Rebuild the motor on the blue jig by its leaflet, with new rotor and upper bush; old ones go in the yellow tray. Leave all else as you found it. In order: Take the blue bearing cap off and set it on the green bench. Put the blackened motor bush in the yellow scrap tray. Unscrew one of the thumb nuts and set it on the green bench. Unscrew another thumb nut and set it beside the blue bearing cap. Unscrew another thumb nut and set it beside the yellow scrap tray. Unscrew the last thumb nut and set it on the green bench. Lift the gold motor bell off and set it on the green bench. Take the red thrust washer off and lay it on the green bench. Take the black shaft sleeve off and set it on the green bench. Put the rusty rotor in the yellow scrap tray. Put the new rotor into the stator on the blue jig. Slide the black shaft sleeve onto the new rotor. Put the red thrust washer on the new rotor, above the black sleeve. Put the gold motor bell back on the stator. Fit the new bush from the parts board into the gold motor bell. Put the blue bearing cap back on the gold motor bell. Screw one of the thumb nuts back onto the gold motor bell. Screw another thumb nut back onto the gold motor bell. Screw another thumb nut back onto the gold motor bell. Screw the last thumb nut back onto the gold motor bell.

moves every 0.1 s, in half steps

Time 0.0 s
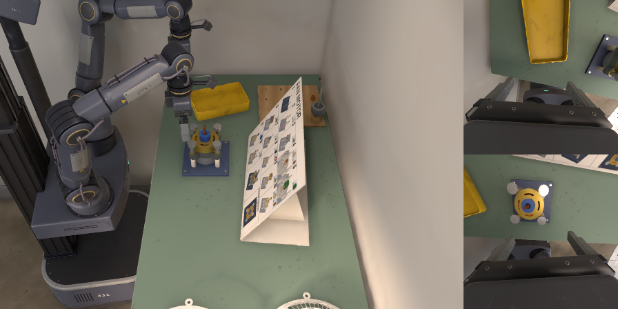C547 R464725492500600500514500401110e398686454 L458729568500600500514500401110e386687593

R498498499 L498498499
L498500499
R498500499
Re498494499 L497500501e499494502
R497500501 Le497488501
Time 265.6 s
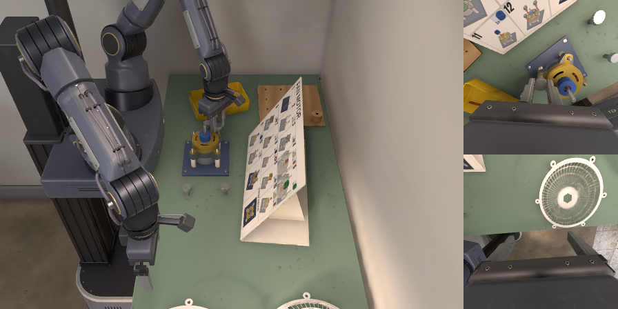C547 R456710371500600500500500400110e415614426 L487745511500600500425500433024e463624553

L500502498498620500500
L500502498500620500500
L500502498498620500500e529526537
L500502498498622500500
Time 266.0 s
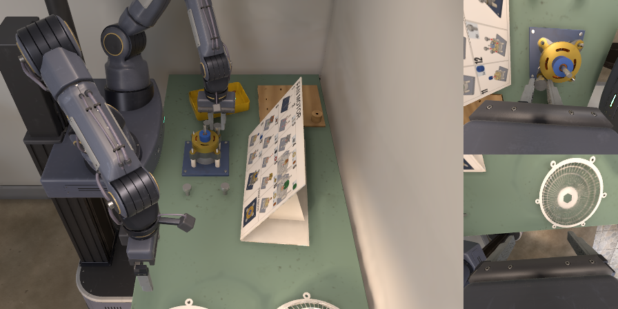C547 R456710371500600500500500400110e415614426 L487745511500600500401500515024e468628560

L500502498498622500500
L500502498498620500500
L500502500498622500500
L498502500500620500500
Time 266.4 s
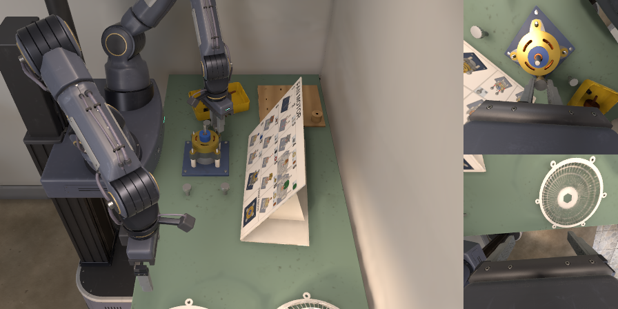C547 R456710371500600500500500400110e415614426 L487745511500600500451500587024e473634567

L498502500500620500500
L498502500500624500500
L498502500500624500500
L498502500500620500500
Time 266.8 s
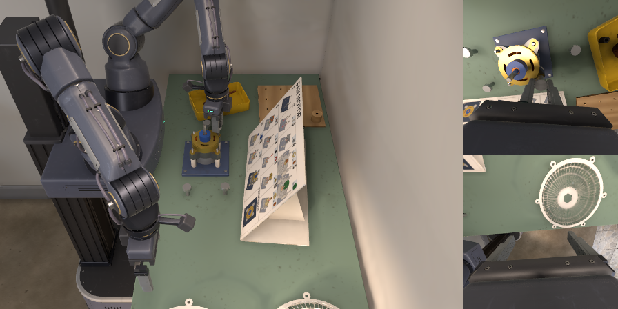C547 R456710371500600500500500400110e415614426 L487745511500600500538500592024e477639573

L500502500500612500510
L500502500500582500509
L500502502500548500500e512520513
L500502502500522500500
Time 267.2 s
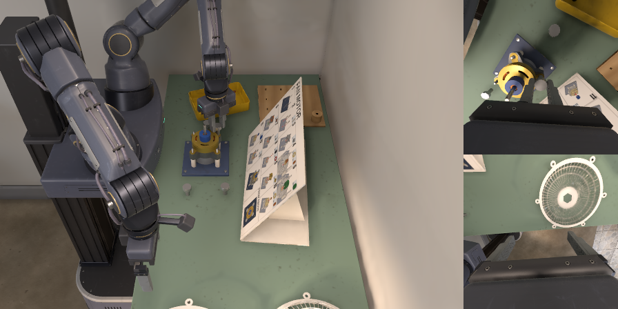C547 R456710371500600500500500400110e415614426 L487745511500600500584500554031e479644576

hold
hold
hold
hold
hold
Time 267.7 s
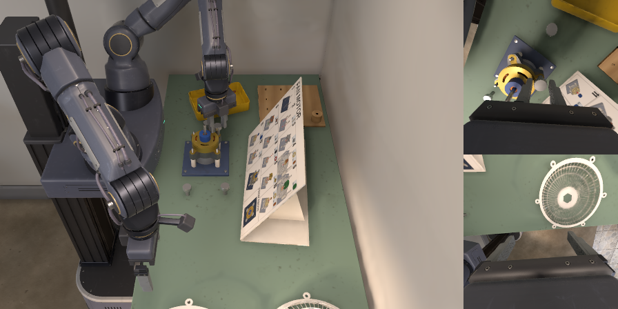C547 R456710371500600500500500400110e415614426 L487745511500600500586500551033e480645576

L498498502500464500500
L498498502500428500500
L498498500500400500500
L500498500498386500500
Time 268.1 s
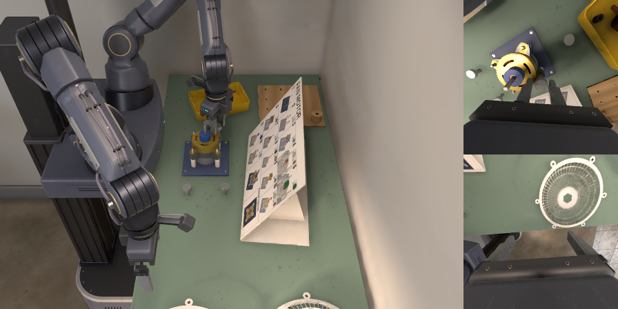C547 R456710371500600500500500400110e415614426 L487745510500600500545500589033e478641574

L498500502500380500500
L497500504500380500500
L498498502500382500500
L498498502500382500500
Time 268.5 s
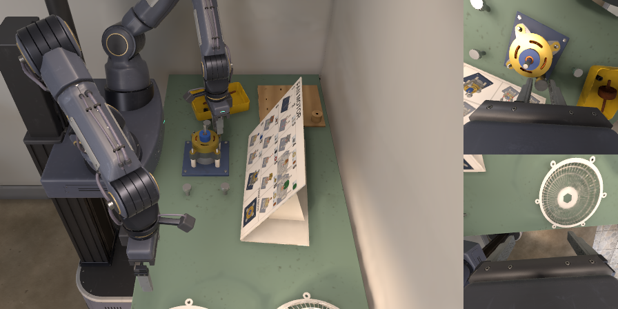C547 R456710371500600500500500400110e415614426 L487745511500600500458500591033e474635568

L498498502500380500500
L500498502500382500500
L498498502500382500500
L498498502500378500500
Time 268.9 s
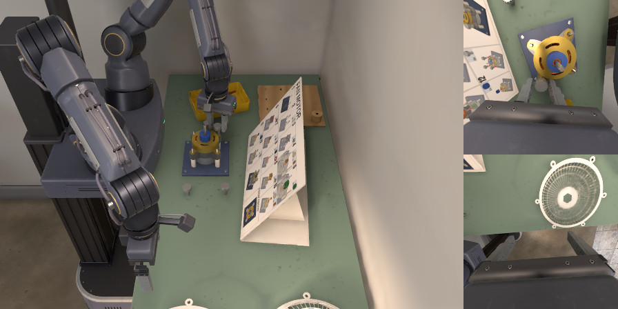C547 R456710371500600500500500400110e415614426 L487745511500600500403500524033e469630562

L498498502500382500500e483484474
L500500502500382500500
L500500502500382500500
L498498502500380500500
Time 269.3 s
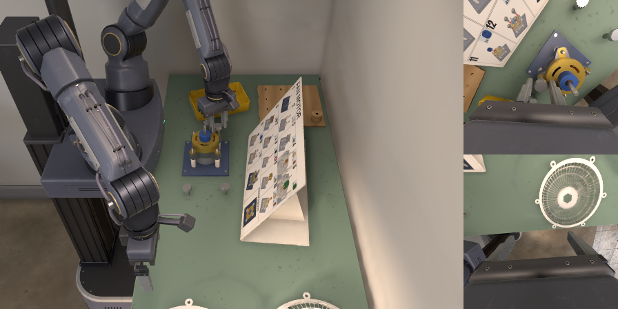C547 R456710371500600500500500400110e415614426 L487745510500600500420500440033e465626555

L498498502500380500500
L498498502500380500500
L498498502500380500500
L498498502500380500500
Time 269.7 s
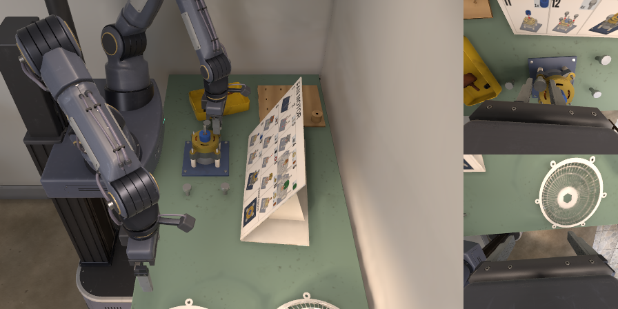C547 R456710371500600500500500400110e415614426 L487745510500600500497500400033e459623547

L497500504500378500500
L500500502498380500500
L498500502500380500500
L498498502500382500500
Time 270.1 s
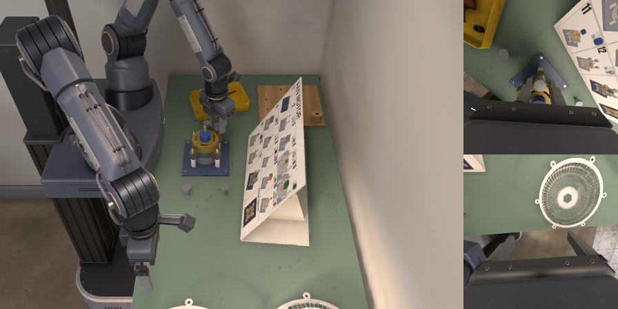C547 R456710371500600500500500400110e415614426 L487745510500600500577500436033e454621538

L498498502500382500500
L497498504500380500500
L497498504500382500500
L498498502500382500500
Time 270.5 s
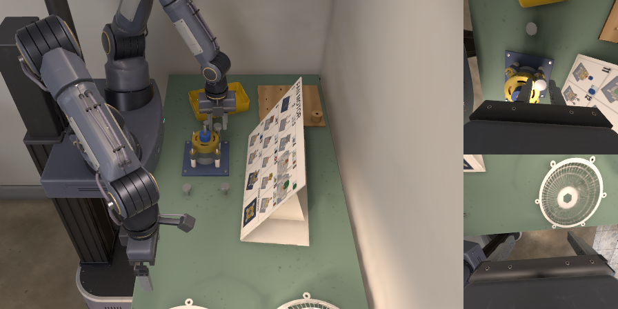C547 R456710371500600500500500400110e415614426 L487745511500600500598500520033e448621529

L498500502500382500500e474506456
L500500502500388498467
L498500502500420500500
L498498502500458500500
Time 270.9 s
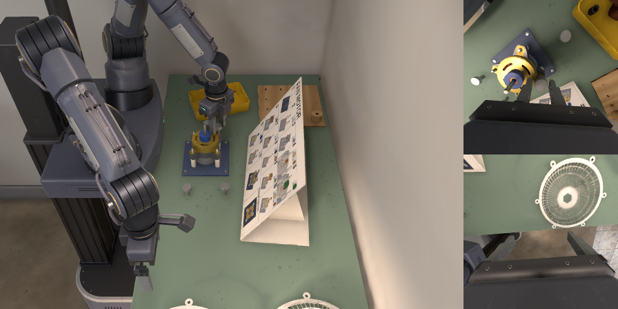C547 R456710371500600500500500400110e415614426 L487745510500600500562500579033e442622520

L499498504500482500500
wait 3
L498500502500500500500
hold
hold
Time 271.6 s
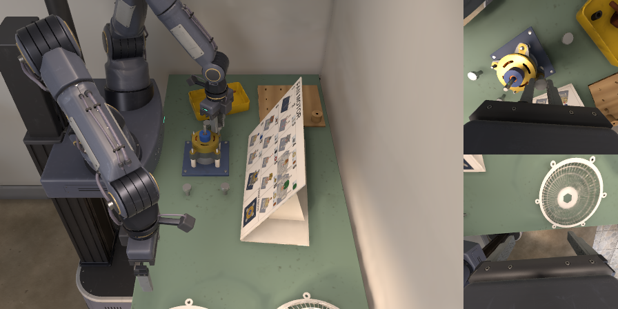C547 R456710371500600500500500400110e415614426 L487745511500600500558500582024e442623519

L498500502500534500500
L498500502500572500500
L498500502500598500500
L498500502500614500500
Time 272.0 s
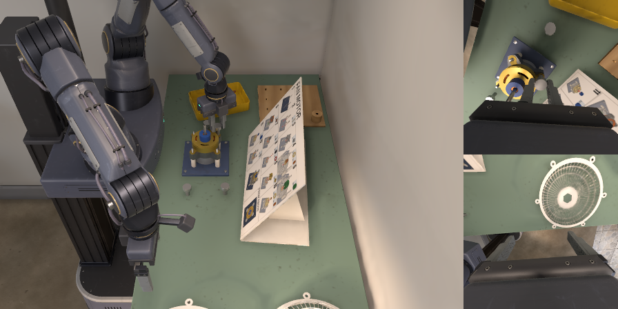C547 R456710371500600500500500400110e415614426 L487745510500600500593500538024e445621524

L499500504500618500500
L499500504500620500500e530496551
L499500504500620500500
L502500502498618500500
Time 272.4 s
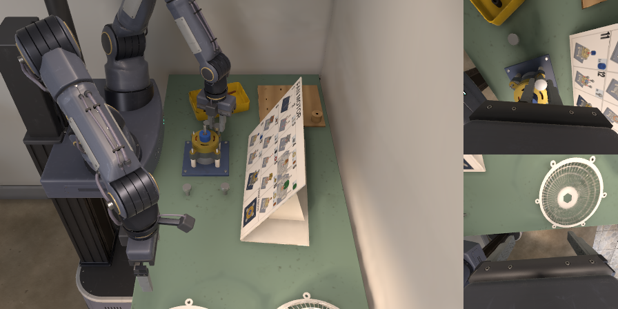C547 R456710371500600500500500400110e415614426 L486745510500600500587500451024e451621534

L502500502498620500500
L502500502500620500500
L502500502500620498500
L502500500498620500500
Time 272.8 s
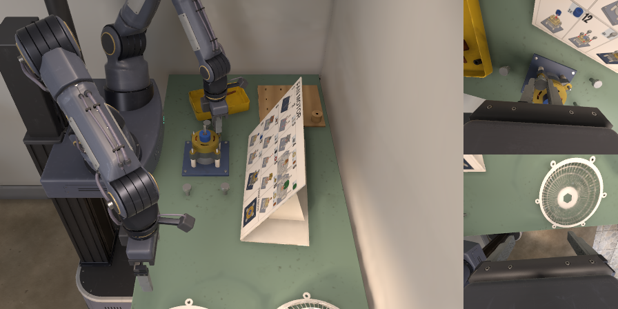C547 R456710371500600500500500400110e415614426 L486745511500600500517500401024e456622543

L504500501498620500500
L504500501498620500500
L502500500498620498500
L502500498498620498500
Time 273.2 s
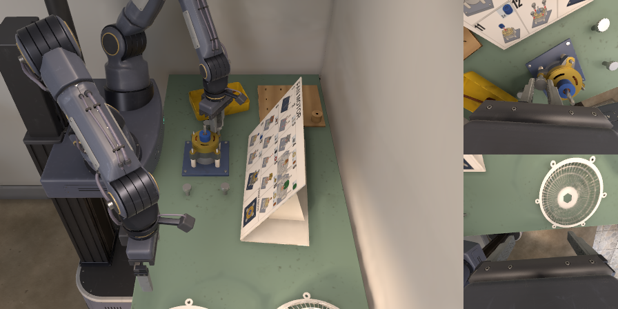C547 R456710371500600500500500400110e415614426 L486745511500600500433500425024e462624552

L502500498498620500500
L502500498498620500500
L502500498498620500500
L500500498498620500500
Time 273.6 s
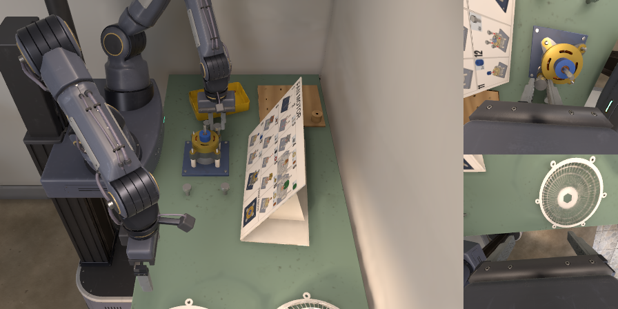C547 R456710371500600500500500400110e415614426 L487745511500600500400500506024e467628559

L500500498500620500500
L498500498500618500500
L498500498498620500500
L498500498500620502500
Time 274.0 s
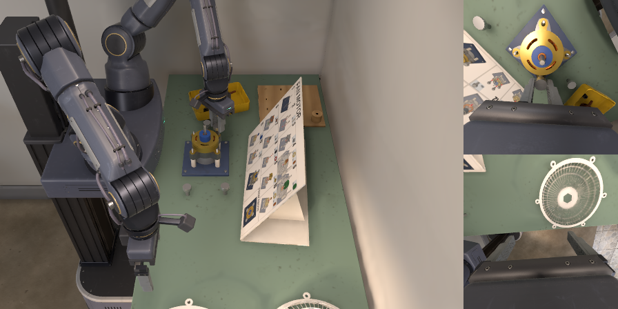C547 R456710371500600500500500400110e415614426 L487745511500600500441500581024e471632566

L498500498500620500500
L498500498500620500500e524532532
L498500500500620500500
L498500500500622502500
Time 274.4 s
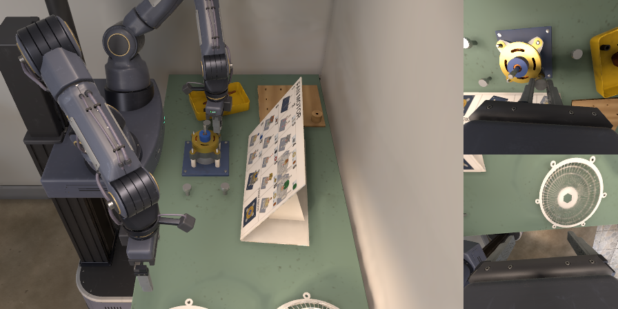C547 R456710371500600500500500400110e415614426 L487745511501600500527500596024e476639572

L498500500500620502500
L498500502500614500510
L498500502500580500509
L498500502500544500500
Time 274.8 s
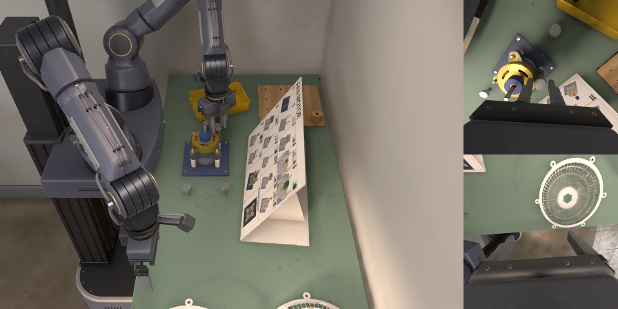C547 R456710371500600500500500400110e415614426 L487745510500600500583500556034e479644576

L498500502500518500500
hold
hold
hold
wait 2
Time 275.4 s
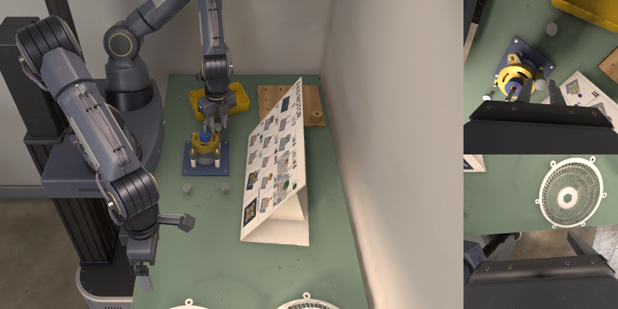C547 R456710371500600500500500400110e415614426 L487745511500600500586500552033e480645576

L498498502498466500500
L498498502498428500500
L498498502500402500500
L498498502500386500500
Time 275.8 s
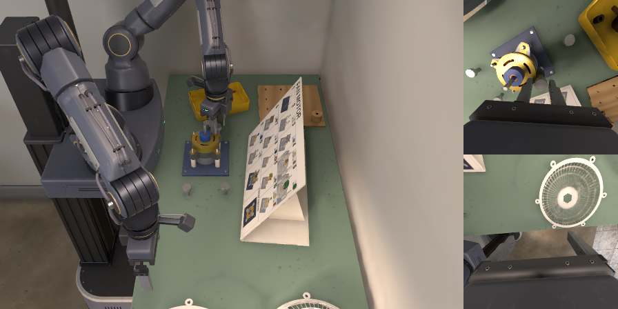C547 R456710371500600500500500400110e415614426 L487745511500600500545500589033e478641574

L498500502500384500500e488476481
L498500502500382500500
L500498502500378500500
L500498502500380500500
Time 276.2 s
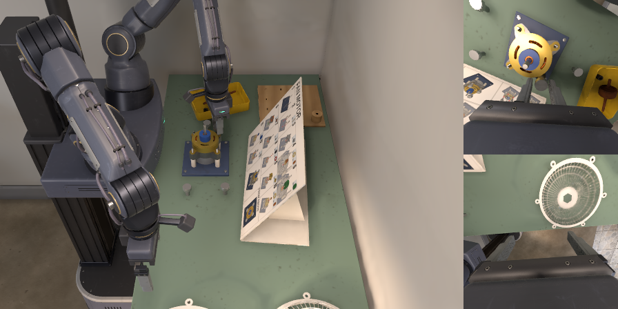C547 R456710371500600500500500400110e415614426 L487745511500600500458500591033e474636569

L498498502500378500500
L498498502500382500500
L498498502500380500500
L498500502500378500500
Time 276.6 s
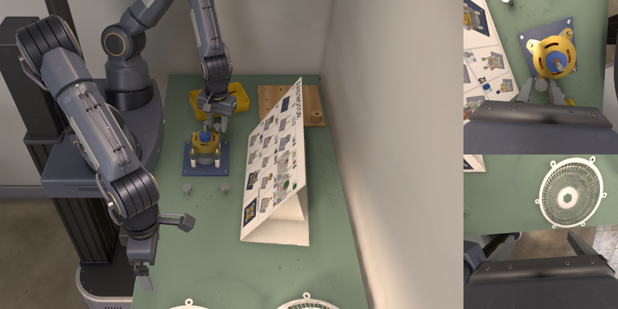C547 R456710371500600500500500400110e415614426 L487745511500600500403500524033e470630563

L498500502500378500500
L498498502500380500500
L500498502500382500500
L498498502500384500500
